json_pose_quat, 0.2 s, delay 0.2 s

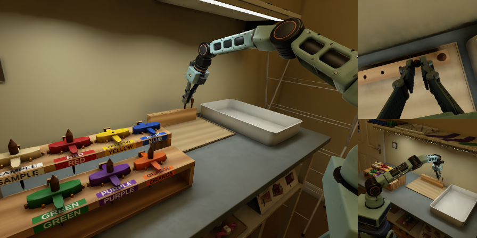R 701 -402 135, 38 -14 -92, -35 -94 0, 15. Base. Camera 224 499 409, 46 -81 -36, -85 -52 7
{"arm": {"position": [0.701, -0.402, 0.135], "rotation": [0.035, 0.963, -0.172, 0.203], "gripper": 0.015}, "base": [0.000, 0.000, 0.000]}

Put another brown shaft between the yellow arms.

{"arm": {"position": [0.700, -0.402, 0.188], "gripper": 0.000}}
